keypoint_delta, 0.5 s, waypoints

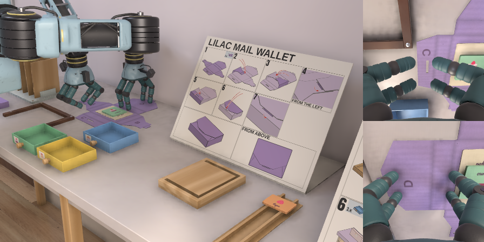R -151 504 1392, -1 100 0, -71 -1 -70, 73, tips 19 -44 131, 19 45 131, -19 46 132, -19 -44 131. L -302 481 1275, 1 100 3, 71 -3 70, 20, tips 19 18 109, 19 -18 109, -19 -18 109, -19 18 109. Base. Camera 521, 0 38 92, 100 0 0

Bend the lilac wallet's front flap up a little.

R499502500497499497504500504t500500500i500499500m500499500r500499500 L502505497506499502499500495t500500500i500500500m500500500r500500500 B500500500
